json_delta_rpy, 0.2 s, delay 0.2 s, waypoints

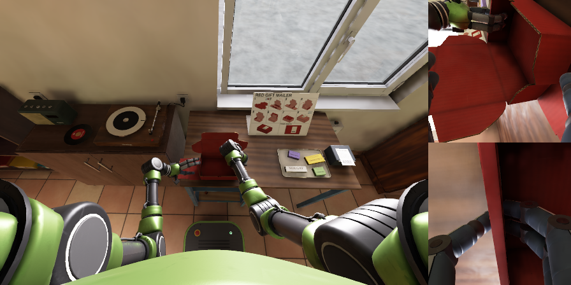R 491 -144 39, 0 0 -100, 1 100 0, 3, tips 0 -11 144, 12 10 145, -12 10 145. L 453 110 117, 27 -92 -30, -9 28 -96, 126, tips 0 75 145, 12 -74 147, -12 -73 146. Base. Head 0 58. Camera 102 1 946, 53 0 -85, 0 -100 0

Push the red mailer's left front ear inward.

{"right": {"position": {"x": 0.3, "y": -0.3, "z": -1.0}, "rotation": {"roll": 0.0, "pitch": 0.1, "yaw": 0.8}, "grip": 0.00, "thumb": {"thumb_x": 0.0, "thumb_y": 21.7, "thumb_z": -11.6}, "index": {"index_x": 0.0, "index_y": -16.7, "index_z": -8.8}, "middle": {"middle_x": 0.0, "middle_y": -20.7, "middle_z": -10.8}}, "left": {"position": {"x": 15.4, "y": -61.2, "z": -27.4}, "rotation": {"roll": 0.1, "pitch": 0.0, "yaw": 0.2}, "index": {"index_x": 0.0, "index_y": -0.9, "index_z": -0.4}, "middle": {"middle_x": 0.0, "middle_y": -0.3, "middle_z": -0.1}}, "base": {"forward": 0.1, "left": -0.5, "turn_left": 0.0}, "head": {"pan": -0.5, "tilt": 0.2}}
